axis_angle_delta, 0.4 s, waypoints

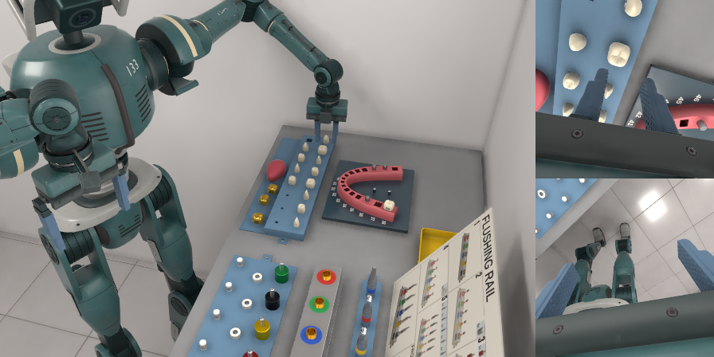R 357 -213 371, 0 0 -100, 0 -100 0, 110. L 254 566 87, 0 2 -100, 86 50 1, 37. Base. Camera 982 -467 923, -54 58 -62, 74 67 -3

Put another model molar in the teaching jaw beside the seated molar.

right position: 0.1 0.0 0.0
left position: -1.7 0.7 -2.4; rotation: -0.17 -0.03 -0.98 4.9
base: 0.0 0.0 0.0
